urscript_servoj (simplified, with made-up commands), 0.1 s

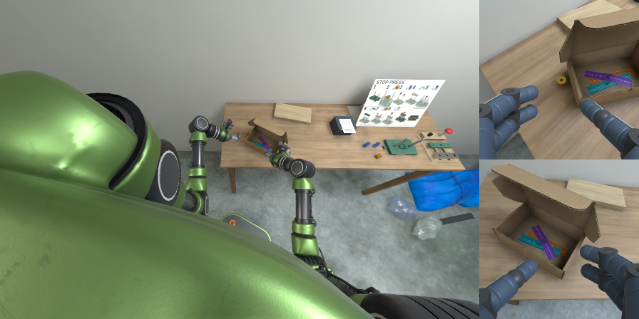R joints -25 -3 108 40 -68 59, 533 57 199, 72 29 -63, 49 -85 18, 46, tips 0 -32 145, 12 31 147, -12 31 147. L joints 31 -3 106 54 -98 30, 540 312 189, 77 -12 -63, -29 -94 -18, 46, tips 0 32 145, 12 -31 147, -12 -31 146. Torso joints 735. Base. Camera 85 32 920, 38 21 -90, 48 -88 0
right: servoj([-0.4355, -0.0488, 1.8783, 0.6981, -1.1923, 1.0285])
right: rq_move(162)
right: set_thumb([0.000, -0.032, 0.145])
right: set_index([0.012, 0.031, 0.147])
right: set_middle([-0.012, 0.031, 0.147])
left: servoj([0.5333, -0.0534, 1.8560, 0.9447, -1.7174, 0.5227])
left: rq_move(163)
left: set_thumb([0.000, 0.032, 0.145])
left: set_index([0.012, -0.031, 0.147])
left: set_middle([-0.012, -0.031, 0.146])
set_torso([0.735])
set_base([0.000, 0.000, 0.0000])

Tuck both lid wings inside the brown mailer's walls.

right: servoj([-0.4322, -0.0510, 1.8807, 0.7006, -1.1935, 1.0260])
right: rq_move(161)
left: servoj([0.5302, -0.0559, 1.8604, 0.9436, -1.7158, 0.5250])
left: set_thumb([0.000, 0.032, 0.146])
left: set_middle([-0.012, -0.031, 0.147])
set_base([-0.001, 0.038, -0.0908])
